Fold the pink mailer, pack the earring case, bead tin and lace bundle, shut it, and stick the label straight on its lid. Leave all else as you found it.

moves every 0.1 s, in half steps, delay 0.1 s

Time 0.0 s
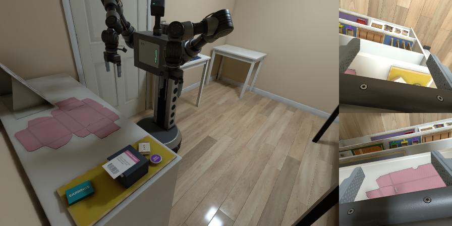C534 R416605515500600500576500435110e403505574 L506601458500600500576500435110e561517484

hold
R500496500 L500496500
R500486500e500488500 L500486500e500486500
R500474500e500472500 L500474500e500472500
R500462500e500460500 L499462502e500462500
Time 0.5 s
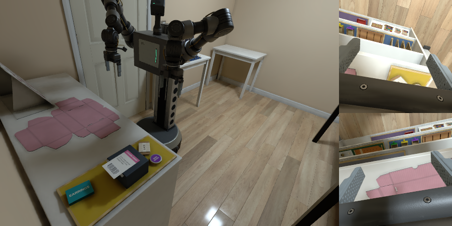C534 R416603514500600500576500435110e403504574 L506599458500600500576500435110e561516484

R500452503e500456503 L500452503e500456503
R500444500e501452506 L500444500e499452504
R500450500e500454503 L500450500e500454503
R500458500e500456500 L499456502e500456500
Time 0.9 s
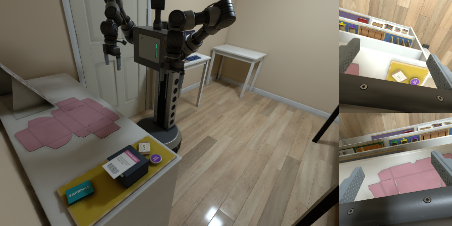C534 R416591515500600500576500435110e403493575 L506587458500600500576500435110e561504485

R500460500e500458500 L500460500e501458498
R500458500e500458500 L500458500e500458500
R499458502e500458500 L500458500e500458500
R499458502e500458500 L500456500e500458500
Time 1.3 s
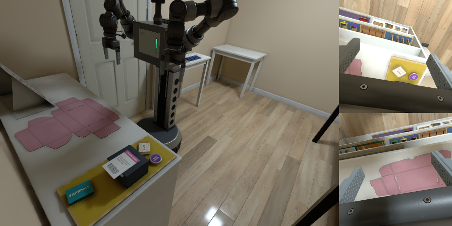C534 R416583514500600500576500435110e404484575 L506578458500600500576500435110e561495485

R499458502e500458500 L500458500e500458500
R500460500e500458500 L499460502e500458500
R500460500e500460500 L499460502e500460500
R500460500e500460500 L500460500e500460500
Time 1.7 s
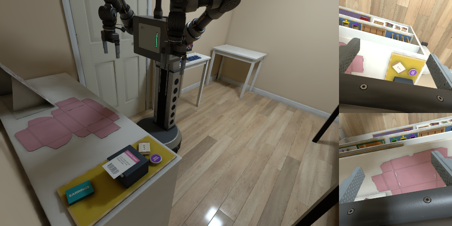C534 R416574515500600500576500435110e404475575 L506569458500600500576500435110e561486485

R500458500e500460500 L500460500e500460500
R502462501e498460499 L500462500e501460498
R502468501e496462495 L500468500e501464496
R500482500e498474493 L500480500e501476493
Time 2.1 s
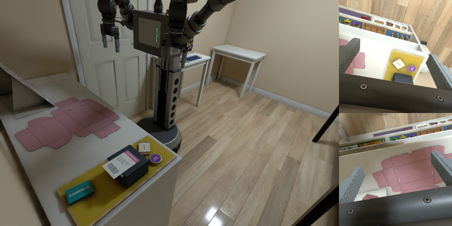C534 R416567515500600500576500435110e403469575 L506562458500600500576500435110e561480485

hold
hold
hold
hold
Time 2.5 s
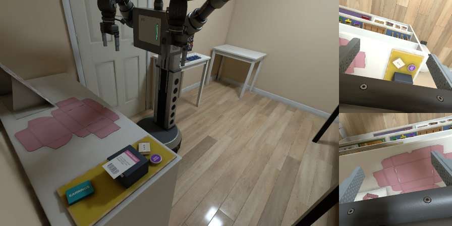C534 R416565514500600500576500435110e403465574 L506561458500600500576500435110e561477484

L500498503
hold
L502502501502502501500
L503506500503504502500e506502502
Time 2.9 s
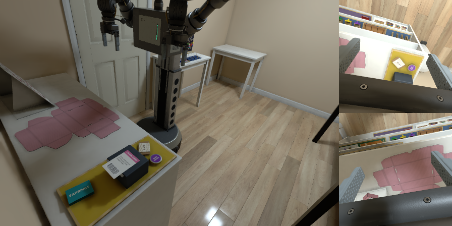C534 R416565515500600500576500435110e403465574 L506561458500600500576500435110e562477484

L503510500502504504500e510502503
L504514501504506505500e515504504
L508518503505508509500e519508505
L509522502507510511500e525512504
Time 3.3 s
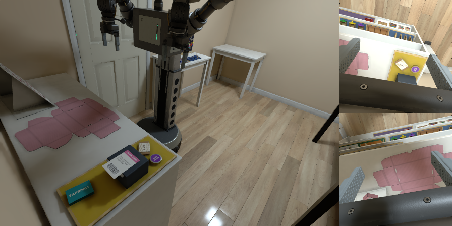C534 R416565515500600500576500435110e403465574 L507564458497600503573504432110e563478484

L509526505506512512500e526514502
L509528505506514515500e529516505
L508532506507516518500e532520504
L507534508508518519500e534522506
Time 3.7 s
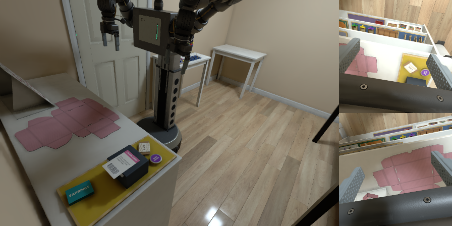C534 R416565514500600500576500435110e403465574 L509569459487599509566515426110e569481485

L506538512508518522500e536526505
L505540514506520525500e539530508
L502542517505520529500e544532509
L500542520504520531500e542534507
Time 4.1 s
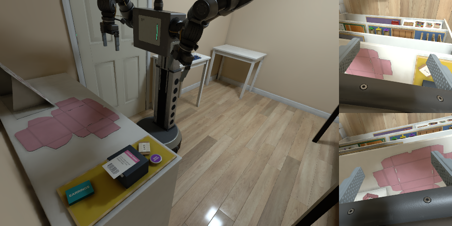C534 R416565514500600500576500435110e403465574 L510578461472595516551529419110e576486486

L496542525504520534500e541538506
R499500502 L492542527502522537500e541544506
L488540529499520540500e539548508
L486538532497520543500e538550507
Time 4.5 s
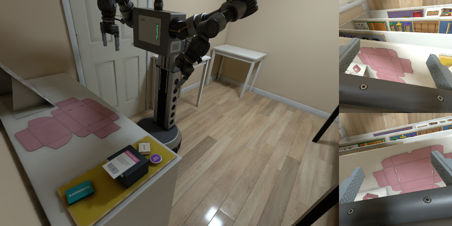C534 R416565515500600500576500435110e403465574 L509587466452584524528541413110e585495487

L482534534494518544500e534550506
L479532534492516547500e534556506
L475528536489514547500e532560504
L473524538486512547500e528560504
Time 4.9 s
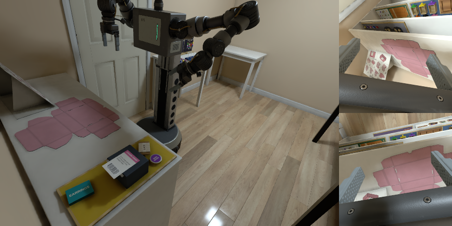C534 R416565515500600500576500435110e403465574 L504594473430566528503542409110e592506488

L471520538485508549500e520564500
L472516536483504548500e517566501
L473510535480502545500e514560498
L473508535477500546500e511564499
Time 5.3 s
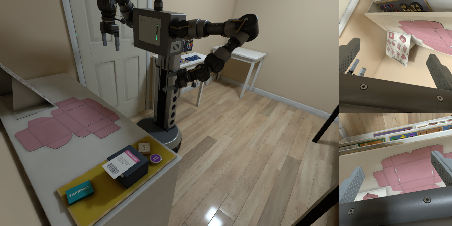C534 R416565515500600500576500435110e403465574 L498598482411539525484525405110e598522489

L473510535478498541500e502570491
L456526544480500533500e492582484
L431548560481512518500e475596470
L410564577485526503500e453608456
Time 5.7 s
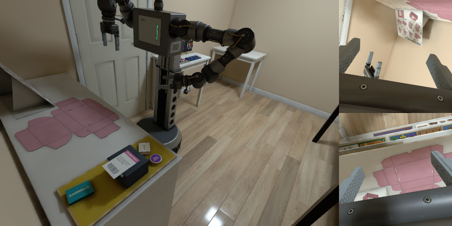C534 R416565515500600500576500435110e403465574 L490602490405521522479508402110e597534487

L404564585485538493500e432596447
L408562593479548488500e412584440
L422554591473550486500e402562440
L439548582466552489500e397542440
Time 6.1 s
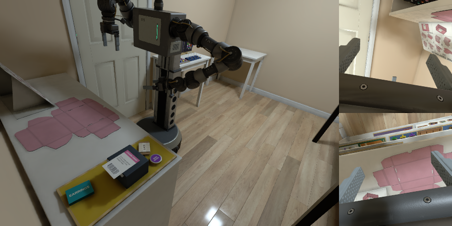C534 R416565514500600500576500435110e403465574 L471615508415528545452496412110e584555476

L455544574460556489500e390526443
L469542560456556489500e385510446
L481538541452554490500e384496454
L490536523451554492500e386480458
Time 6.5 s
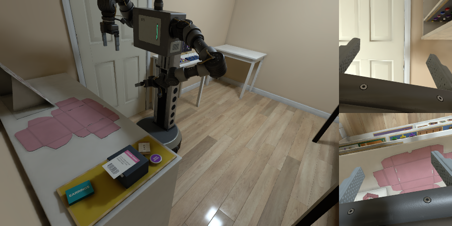C534 R416565515500600500576500435110e403465574 L462626523444554563418476447110e555561462

L496532505448554492500e387468463
L501528488448554492500e389460470
L504522472448550492500e399454477
L506516459449546494500e405448485
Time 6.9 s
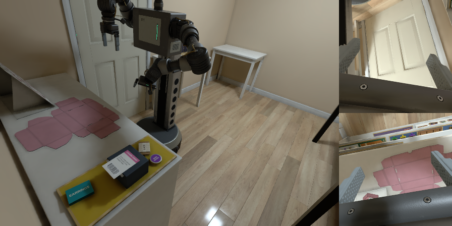C534 R416565515500600500576500435110e403465574 L461632522468576557406469487110e537556456

L505510451451544495500e413446491
L502504446454540495500e420446496
L500496442456536494500
L500492442461532495500
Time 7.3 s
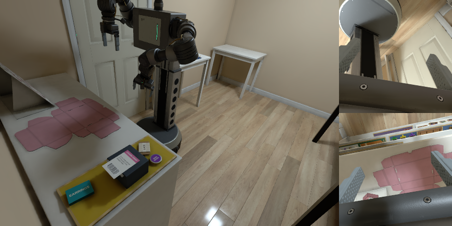C534 R416565515500600500576500435110e403465574 L462633510487594531408477531110e516542454

L496488446465528496500
L497486452468524496500
L497486458474520495500
L496486466480516497500e469468507
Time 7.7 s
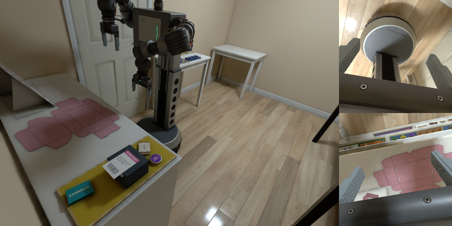C534 R416565515500600500576500435110e403465574 L462631500493599512414488550110e509536455

L497490475486512499500
L498494486491508498500
L499498494
hold
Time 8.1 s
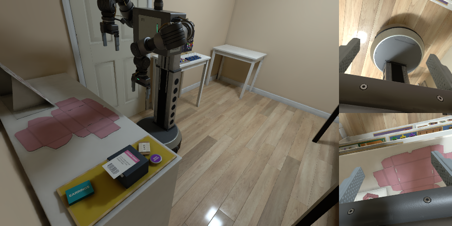C534 R416565515500600500576500435110e403465574 L461629495495600504418494558110e504531456

hold
hold
B500500504
B500500512
B500500524
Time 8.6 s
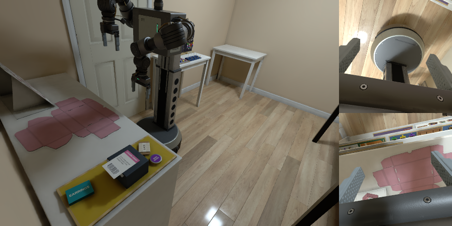C534 R417565514500600500577500436110e404465573 L462629495495600504417494556110e506531456

R504500498 L503500500 B500500535
L504500498 B500500546
B500500554
R503498500 L503500500 B500500562
